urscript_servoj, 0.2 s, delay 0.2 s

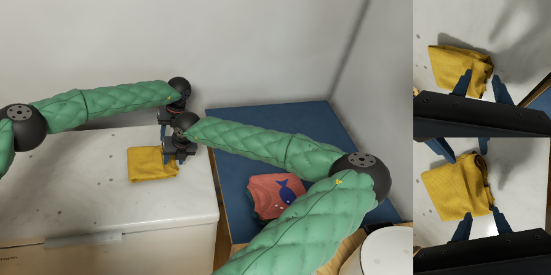R joints 89 56 -107 108 -93 57 -137, 759 -267 75, 12 26 -96, 16 -96 -24, 44. L joints 87 -13 -111 42 -75 90 64, 874 -248 74, -19 20 -96, 16 -96 -23, 44. Torso joints 746. Camera 48 -334 945, 69 -5 -73, -4 -100 3
servoj([1.5580, 0.9785, -1.8659, 1.8793, -1.6145, 0.9967, -2.3931]) # right
rq_move(154) # right
servoj([1.5250, -0.2276, -1.9289, 0.7392, -1.3081, 1.5750, 1.1212]) # left
rq_move(152) # left
set_torso([0.746])

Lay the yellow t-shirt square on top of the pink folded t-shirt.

servoj([1.5774, 0.9730, -1.8563, 1.8917, -1.6403, 1.0558, -2.3638]) # right
rq_move(126) # right
servoj([1.5448, -0.1991, -1.9055, 0.7886, -1.2998, 1.5469, 1.1357]) # left
rq_move(124) # left
set_torso([0.750])
